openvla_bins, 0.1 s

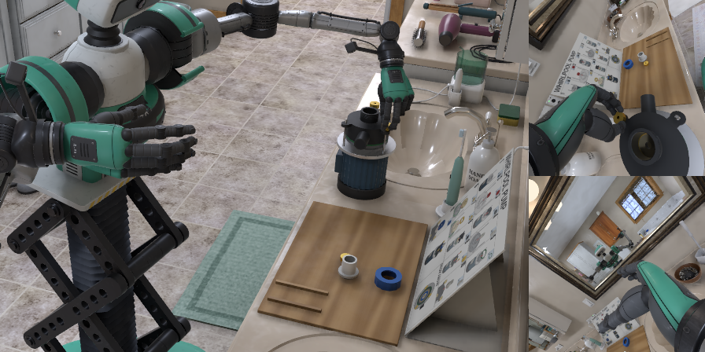R -145 -77 1077, 74 -29 61, 67 34 -65, 96, tips 15 -12 123, 21 106 124, 4 106 125, -13 107 122, -28 104 102. L 306 -135 1905, -4 85 52, -16 -52 84, 17, tips 16 -32 124, 24 -63 125, 7 -65 125, -10 -41 57, -22 -41 51. Base. Camera 1077, 4 -86 -51

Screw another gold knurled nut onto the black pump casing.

128 128 128 128 128 128 255 128 128 128 128 128 128 128 128 128 128 128 128 128 128 128 128 128 127 126 159 148 4 128 128 128 128 128 128 128 128 128 128 128 128 128 128 128 128 128 128
